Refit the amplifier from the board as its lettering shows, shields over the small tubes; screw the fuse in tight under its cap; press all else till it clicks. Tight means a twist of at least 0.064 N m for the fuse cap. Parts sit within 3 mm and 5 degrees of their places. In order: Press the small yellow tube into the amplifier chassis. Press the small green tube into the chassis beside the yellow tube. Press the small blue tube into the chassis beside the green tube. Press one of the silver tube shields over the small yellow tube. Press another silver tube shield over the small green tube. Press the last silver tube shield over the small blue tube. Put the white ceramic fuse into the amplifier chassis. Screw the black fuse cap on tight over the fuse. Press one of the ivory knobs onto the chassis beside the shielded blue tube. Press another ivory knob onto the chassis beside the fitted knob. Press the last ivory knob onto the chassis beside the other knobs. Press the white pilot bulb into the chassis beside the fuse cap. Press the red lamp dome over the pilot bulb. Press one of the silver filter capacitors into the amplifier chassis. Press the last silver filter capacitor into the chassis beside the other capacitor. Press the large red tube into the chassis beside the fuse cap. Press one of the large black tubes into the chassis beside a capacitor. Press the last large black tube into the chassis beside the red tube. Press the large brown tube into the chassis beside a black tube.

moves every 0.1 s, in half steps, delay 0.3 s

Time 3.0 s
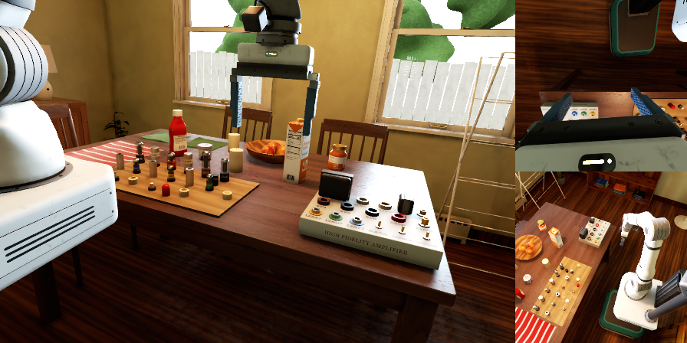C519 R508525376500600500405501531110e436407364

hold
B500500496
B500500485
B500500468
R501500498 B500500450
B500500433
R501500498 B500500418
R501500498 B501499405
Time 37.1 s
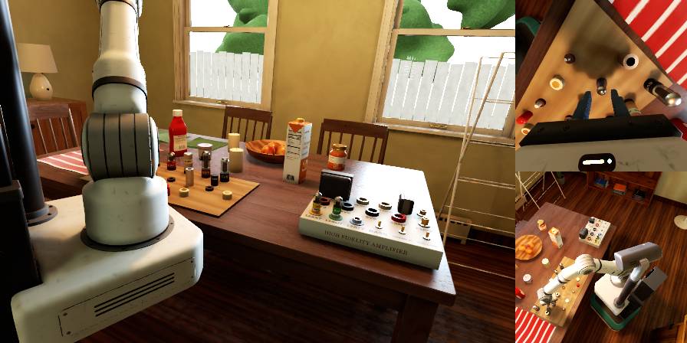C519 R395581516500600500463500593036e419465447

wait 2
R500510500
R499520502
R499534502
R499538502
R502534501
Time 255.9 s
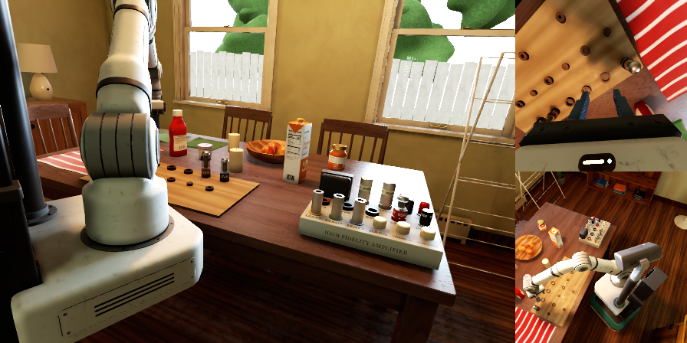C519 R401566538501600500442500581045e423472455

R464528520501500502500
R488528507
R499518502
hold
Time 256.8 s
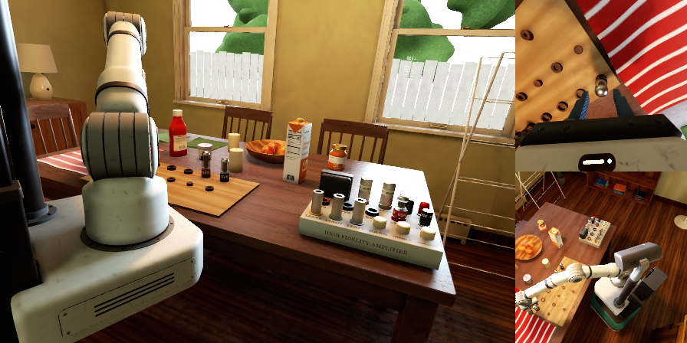C519 R387574546500600500441500581045e415485463

R502510501
R501524502
R501538502
R500546500
R501538498
R500524500
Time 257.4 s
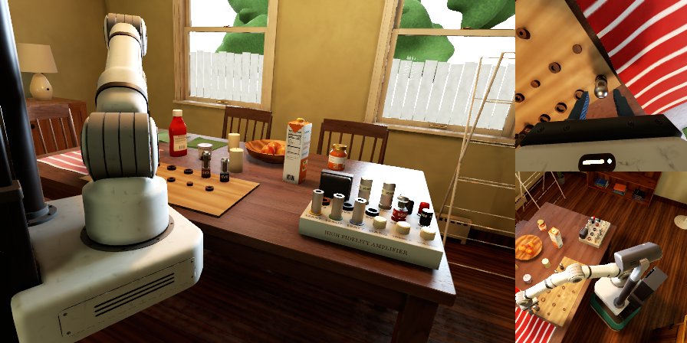C519 R388578547500600500441500581045e415487464

R500512500
hold
hold
R500498500500500500460
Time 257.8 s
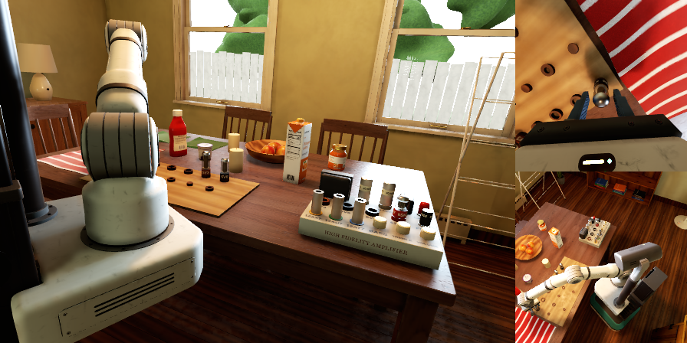C519 R388584547500600500441500581045e415490465

R500498500500500500460
R500500500500500500460
R500500500500500500464
hold
hold
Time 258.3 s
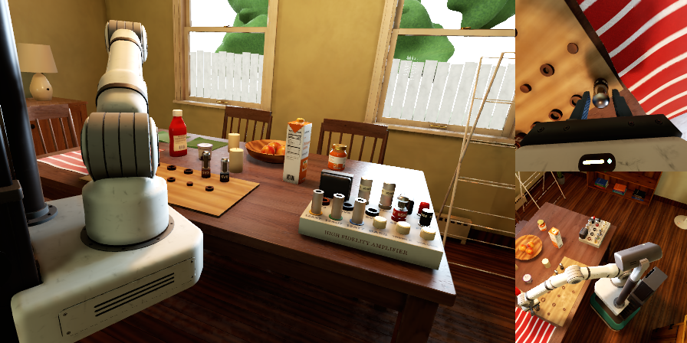C519 R388584547500600500441500581031e415490465

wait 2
R500482500
R502460499
R508428494
R520410489
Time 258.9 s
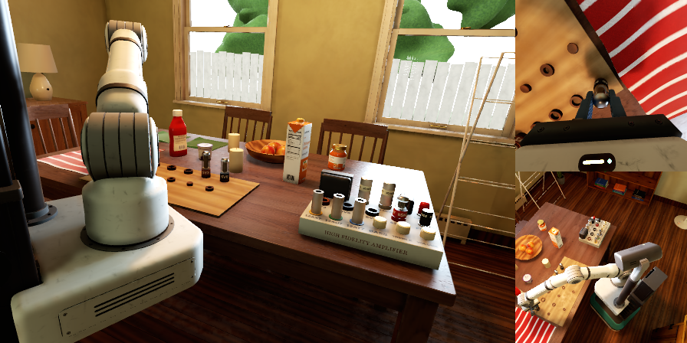C519 R388584547500600500441500581027e415489465

R539406477
R559416466
R576434456
R588452448
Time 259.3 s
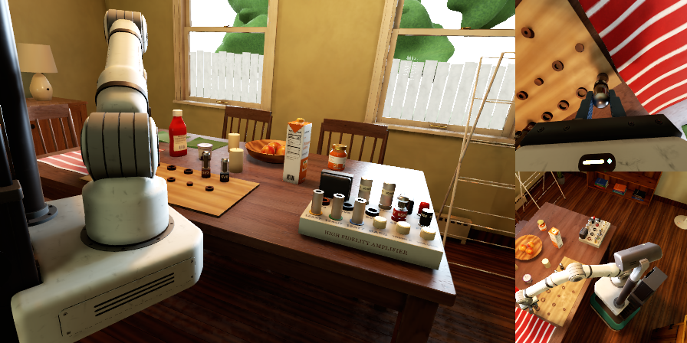C519 R391569545500600501441499581027e418479459

R595468446
R596478442
R598488443
R598494443
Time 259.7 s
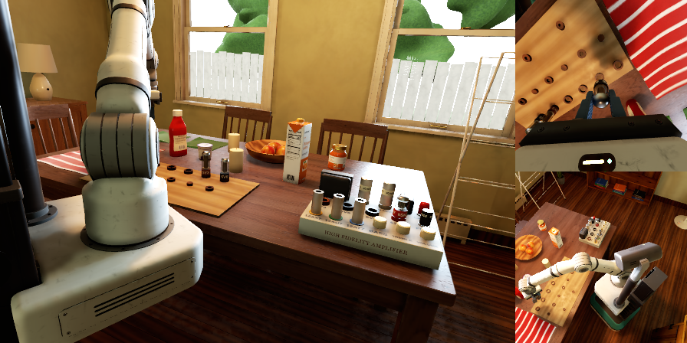C519 R407556535500600501441499581027e428463448

R598498443
R598498443
R598498443
R598500443
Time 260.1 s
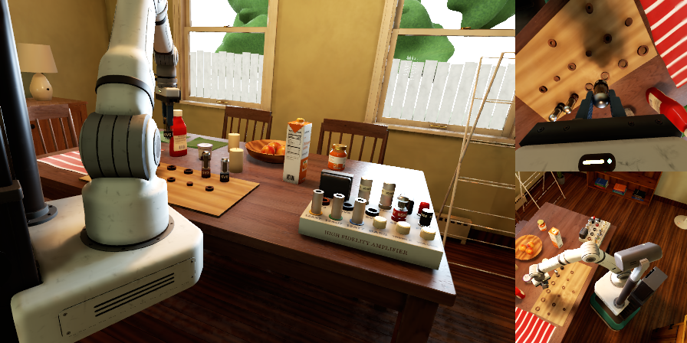C519 R428554523500600501441499581027e438453438

R598500441
R600500443501500498500
R600498443
R598498443
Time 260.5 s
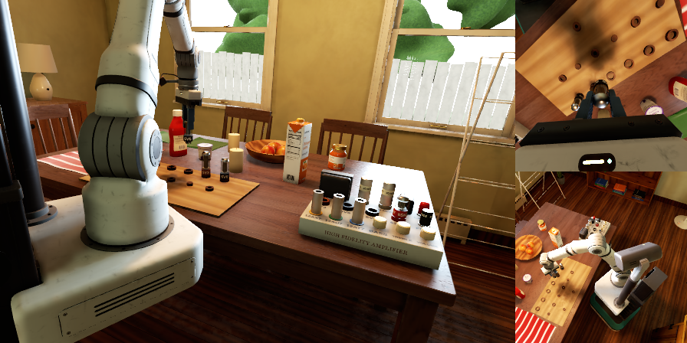C519 R449554510500600501441499581027e446448428

R598500443
R598500443
R598500443
R598498443
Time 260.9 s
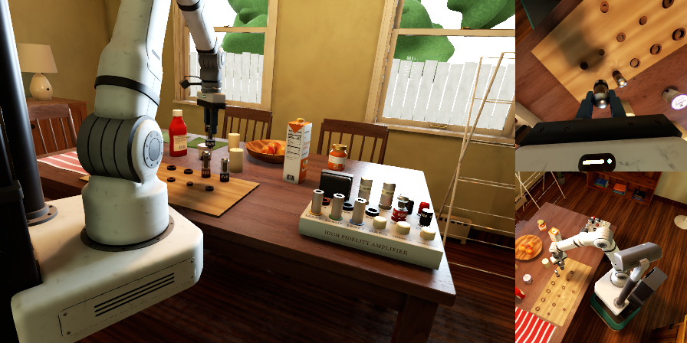C519 R470554497500600501441499581027e453444420

R598498443
R600500443
R600500443
R600500443
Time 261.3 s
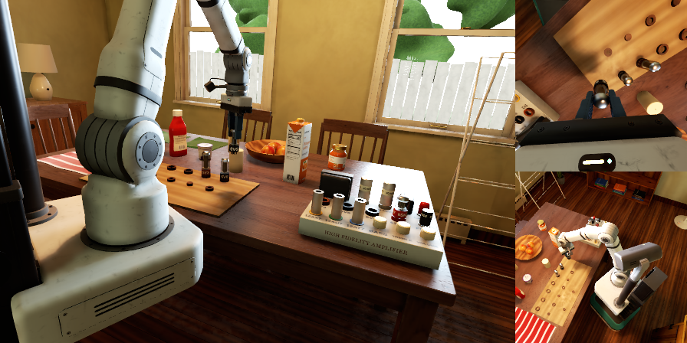C519 R491554485500600501441499581027e460443414

R600498443
R600498443
R598500443
R600500443
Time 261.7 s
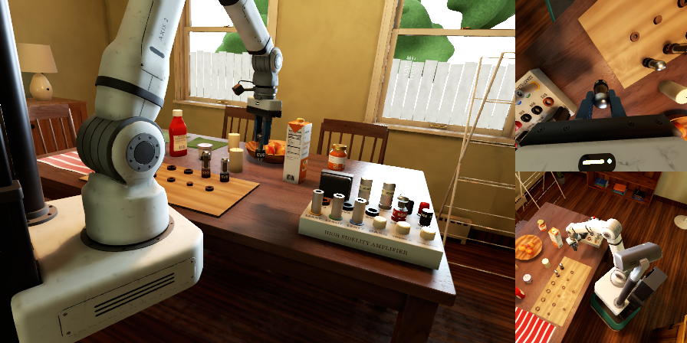C519 R512554472500600501441499581027e467443410

R600500443
R599498445
R600500443
R600502443
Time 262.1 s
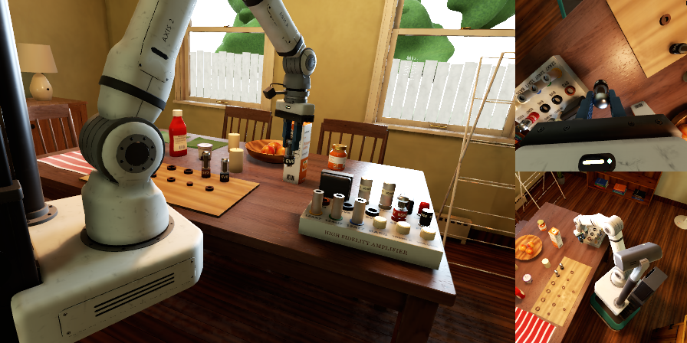C519 R533554460500600501441499581027e475445408

R597510445
R592522448
R570542460
R546558475
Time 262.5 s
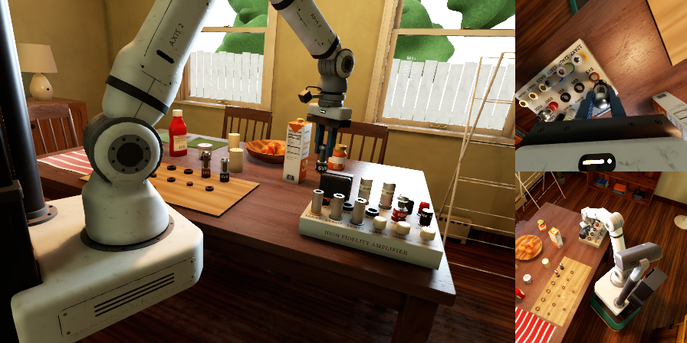C519 R554554447500600501441499581027e487449406

R520552489499500498500
R507536498
R499518502
hold
